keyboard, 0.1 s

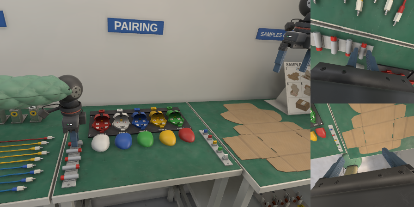R 493 162 676, 0 100 0, 96 0 27, 110. L -260 468 586, 0 100 0, -24 0 97, 25. Base. Camera 494, 3 45 89, 100 -8 0

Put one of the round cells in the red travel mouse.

-
